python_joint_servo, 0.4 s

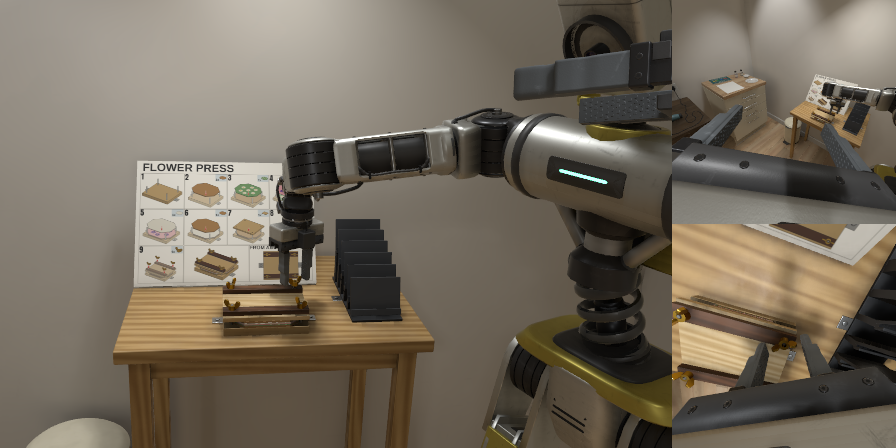R joints 82 20 111 94 99 72 -36, 217 -594 75, 0 -1 -100, -99 -17 0, 46. L joints 56 44 4 108 -68 86 -26, 410 202 542, 32 -93 -20, -94 -29 -20, 110. Torso joints 467. Base. Camera 787 512 576, -49 -82 -29, -86 50 5
right.servo_j([1.432, 0.341, 1.945, 1.637, 1.731, 1.250, -0.629])
right.gripper.move(0.046)
left.servo_j([0.971, 0.769, 0.065, 1.884, -1.195, 1.495, -0.448])
left.gripper.move(0.110)
torso.move(0.467)
base.move(0.000, 0.000, 0.000)

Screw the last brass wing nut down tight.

right.servo_j([1.442, 0.343, 1.939, 1.646, 1.731, 1.258, -0.638])
